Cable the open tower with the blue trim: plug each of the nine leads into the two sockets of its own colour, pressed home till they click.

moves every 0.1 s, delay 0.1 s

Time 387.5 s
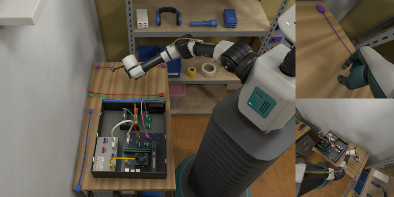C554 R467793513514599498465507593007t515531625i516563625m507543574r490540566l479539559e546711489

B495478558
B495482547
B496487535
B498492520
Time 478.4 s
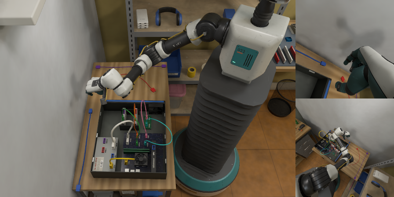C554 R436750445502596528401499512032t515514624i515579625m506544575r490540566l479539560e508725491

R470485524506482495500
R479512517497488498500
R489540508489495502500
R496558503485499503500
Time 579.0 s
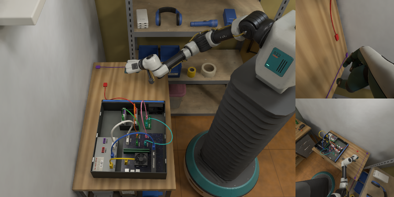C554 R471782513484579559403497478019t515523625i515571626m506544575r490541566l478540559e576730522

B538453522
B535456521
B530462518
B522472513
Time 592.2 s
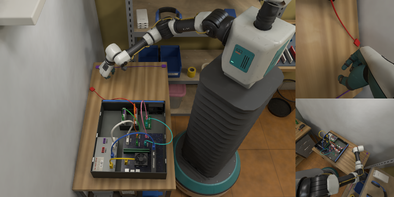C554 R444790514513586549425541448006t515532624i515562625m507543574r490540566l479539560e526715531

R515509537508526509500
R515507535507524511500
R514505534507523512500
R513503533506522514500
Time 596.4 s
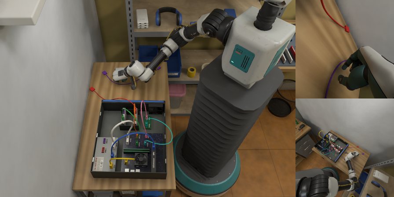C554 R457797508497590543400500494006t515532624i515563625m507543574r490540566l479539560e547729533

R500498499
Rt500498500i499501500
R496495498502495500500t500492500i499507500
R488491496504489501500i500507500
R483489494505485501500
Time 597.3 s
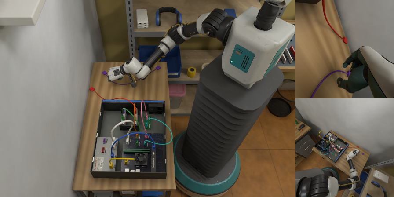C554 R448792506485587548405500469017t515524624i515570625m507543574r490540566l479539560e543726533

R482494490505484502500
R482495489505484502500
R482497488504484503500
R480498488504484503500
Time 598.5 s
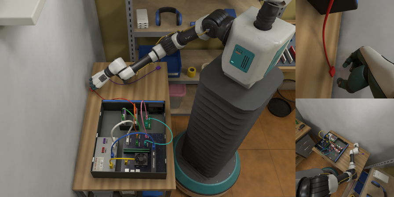C554 R419792493444575536445499417017t515524624i515570625m507543574r490540566l479539560e532731517

hold
hold
hold
R499503501500499500500
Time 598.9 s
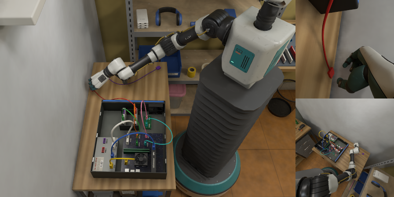C554 R419792492443574535446498416017t515524624i515570625m507543574r490540566l479539560e532731516

R497509502
R496513502
R496515502
R496514501
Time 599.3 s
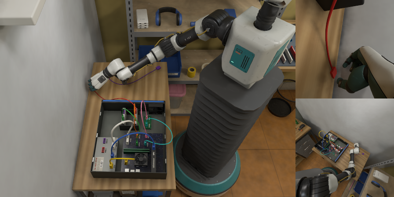C554 R417795493443574535447498415017t515524624i515570625m507543574r490540566l479539560e531732513

R497512500
R499509499
R501506499
R501502499
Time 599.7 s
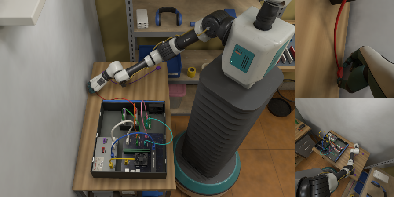C554 R415801494443574535447498415017t515524624i515570625m507543574r490540566l479539560e528733506

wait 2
Rt502500501
R502501500i500501500
R502502500t502505500i500496500
Rt502506500
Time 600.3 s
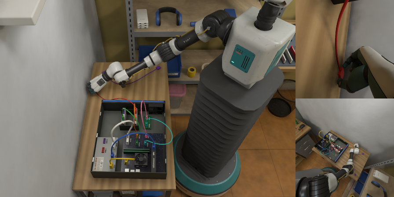C554 R415802494442574535447498415017t513524624i515569625m507543574r490540566l479539560e528733505

hold
Rt502506500i500495500
Rt502506500
R503503501t502506500i501494500
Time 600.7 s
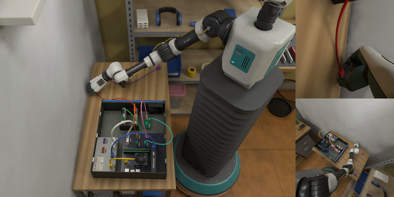C554 R415802494442574534447498415012t513528625i515567626m507543574r490540566l479539560e527733505

R503503501t503503499i501496499l500500499
Rt503507498i502492498m500500498r500500498l500501498
Rt503511497i502488497m500500497r500500497l501500497
Ri502488497m500500497r500500497l501500497
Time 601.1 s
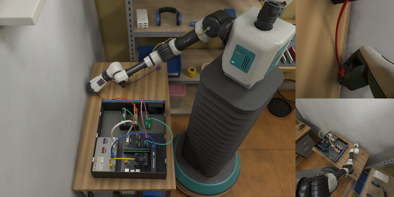C554 R415802493442574534447497415010t513529625i515566626m507543574r490540566l479539559e527733505

Ri502488497m500500497r500500497l501500497
Rm500500497r500500497
Rm500500497r500500497l500500498
R501498499500500500500
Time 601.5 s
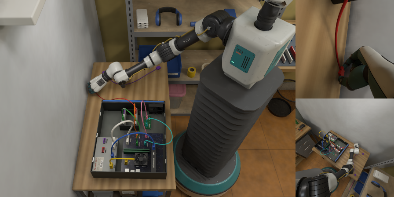C554 R415802493442574534447497415009t513530624i515565626m507543570r490540562l479539555e527733505

R502498500m500500497r500501497l500500498
R505497502500500499500
R514495506501501499500m500500497r500501497l500501498
R522493509501502499500
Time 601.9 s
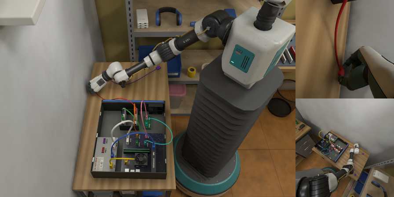C554 R415802494442574534447497415009t513530624i515565626m507543566r490540559l479539553e528733506

R526493512501504499500i501490497m500501498r500501498l500501499
R524494513501507500500t501509498i501491498l500501499
R522497515501509500500t500506499i501494499r500502500l500501500
R522498516501509500500m500500502r500501502l500500501
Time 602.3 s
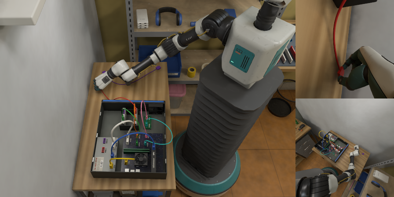C554 R424800499445574538442499418009t514530625i515564626m507544564r490541556l478541552e535733517

R521498517501508500500t500506498i501495498l501500502
R521498517501507500500m499500503r500499502
R521498517501506500500l501500502
R522498516501504500500r500499501
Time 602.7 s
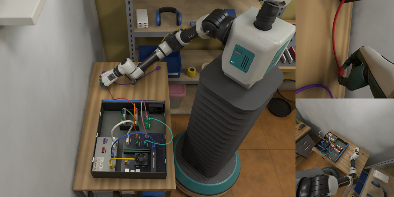C554 R432800506450573546433501425010t514529624i515565625m507544566r490542559l479541553e541731526

R523497514501504501500
R522497512502504502500
R515498506
hold
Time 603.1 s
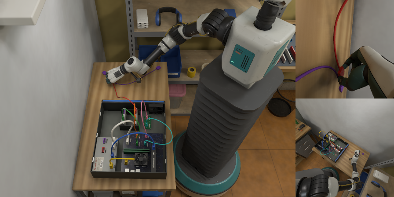C554 R441799513452572550429501430010t514529624i516565625m506544567r490541560l479541554e545726535

hold
hold
hold
hold
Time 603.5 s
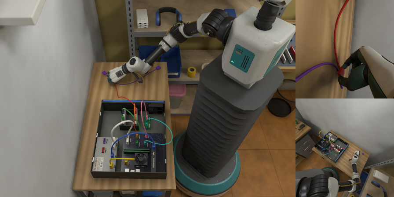C554 R443799513452571551429501430010t514529624i516565625m506544567r490541560l479541554e546725536

R500498499
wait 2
R499500498503502504500
R498502497506503508500
R499504496508504509500
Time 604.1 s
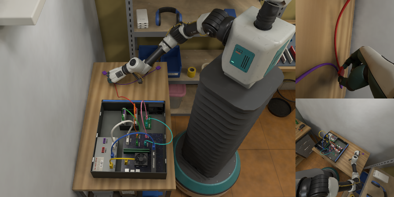C554 R442799513450568553427500431010t514529624i516565625m506544567r490541560l479541554e546726535

R499503496509503508500
R500503497507501506500
R500503498505500504500
R500503498503500502500
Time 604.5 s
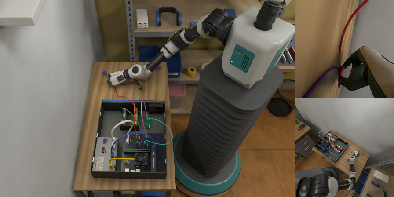C554 R442801513445557561425500434010t513529624i516565625m506544567r490541560l479541554e548732529

R501503498t501505499i500495499m500500501r500500501
R501502498500500501500t503505499l500499501
R500502498i500496500m500500502
hold
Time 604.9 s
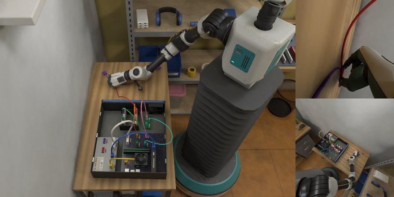C554 R442802513444554563425499434011t511528624i515564625m506544567r490541560l479540555e549734527

hold
hold
R500500499
hold
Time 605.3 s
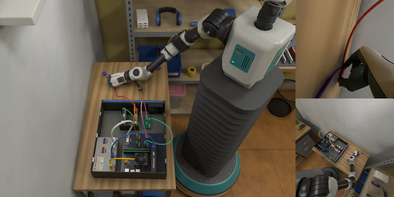C554 R442802513444554562425499434011t513528624i515564626m506544569r490541561l479540555e548734526

hold
R500502499500500498500t503512497i502491497r499500501
Rt504520494i503483494m500500499r499500500l500501499
Rt504527491i504477491m500500497r500501498l500501498
hold
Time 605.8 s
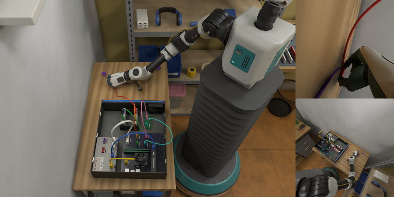C554 R442802513444555563425500434010t513529624i515563625m506544568r490541561l478540555e548734526

R501500499m500500497r500501497l500501498
R501497499500500500500m500500497l500501498
R501493499m500501498r500501498l500501498
R500488499
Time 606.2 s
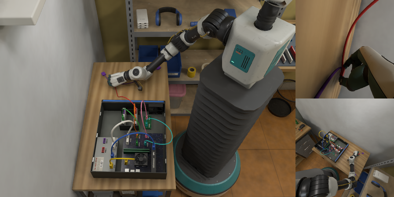C554 R442802513444555563425499434009t512530624i515563625m506544564r490542557l478542552e548734527

R500483499t505518495i503484495m500501499r500501498
R501482499t504512497i502490497
R501487499
Ri501489497
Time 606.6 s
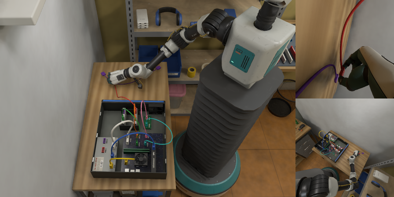C554 R442796513444555562425500434010t513529624i516564625m506545563r490543556l478542551e548731530

hold
hold
hold
R493491492496498496500t502514497i502486496
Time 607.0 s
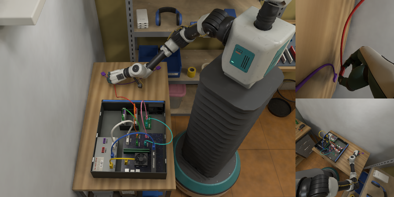C554 R442796513444555563425500434010t514530624i515564625m506545563r490543556l478542551e548731531

R486483484491496491500t502515496i502485495
R482478478488495489500t502517495i503484495
R485480477488496488500t502515495i503485495
R487480476488496488500t502515496
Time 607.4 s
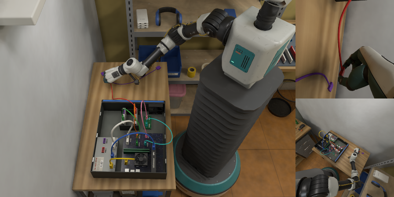C554 R437791506449568552429500430010t513530624i516564625m506545563r490543556l478542551e544727533

R489480474488495488500t503516495i502484494
R492480473488494488500t502515496i501485496
R494480472489494488500t503517495i502484495
R497480472490493488500i502484495
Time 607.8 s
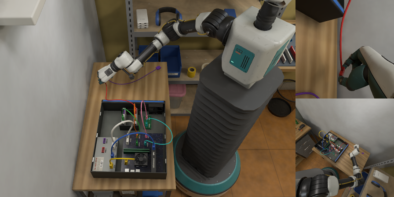C554 R433784495459584536434500425010t513530624i516564626m506545563r490543556l478542551e536720534

R499480473490493487500t503520494i503481493
R500479474491492487500t503517495i502484494
R501480476492490488500t503520494i502481493
R502481479493489489500t504523492i503478492
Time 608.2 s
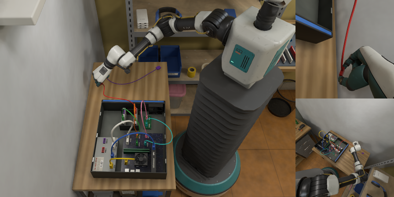C554 R432776484471593521443501418010t513530624i516563625m506545563r490543556l478542551e527713533

R503481481494489489500t503520494i503481494
R504481483495488489500t504523492i504479492
R504481485495487489500t503521493i502480493
R504480487495486490500t503516495i501484494l500500499
